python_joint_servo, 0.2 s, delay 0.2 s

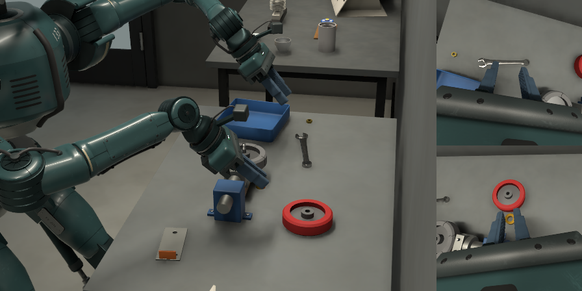R joints 80 22 -79 88 -125 58 37, 610 16 115, 59 39 -71, 55 -84 -1, 17. L joints 116 69 -116 116 -118 66 67, 524 344 142, 61 14 -78, 23 -97 0, 38. Torso joints 258. Base. Camera 1096 -1073 804, -41 79 -46, 89 45 -3
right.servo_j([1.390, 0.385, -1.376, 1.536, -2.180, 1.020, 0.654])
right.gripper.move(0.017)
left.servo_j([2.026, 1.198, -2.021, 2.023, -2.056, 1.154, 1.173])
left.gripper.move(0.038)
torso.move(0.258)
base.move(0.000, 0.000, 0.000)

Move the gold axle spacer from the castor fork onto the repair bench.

right.servo_j([1.317, 0.476, -1.378, 1.398, -2.152, 0.873, 0.513])
right.gripper.move(0.000)
left.servo_j([2.049, 1.096, -2.023, 2.185, -2.053, 1.158, 1.264])
torso.move(0.257)
